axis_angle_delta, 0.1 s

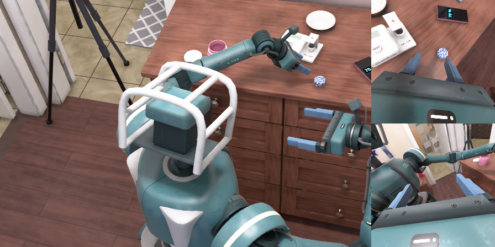R 342 -61 337, -47 87 -18, 88 44 -16, 110. L 677 277 79, 64 -24 -73, -35 -94 -1, 61. Camera -298 -680 1458, 29 56 -77, 81 -57 -12

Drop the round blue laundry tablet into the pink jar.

right position: 0.0 0.0 0.0
left position: 2.4 -3.6 -1.6; rotation: -0.36 -0.93 0.00 6.5
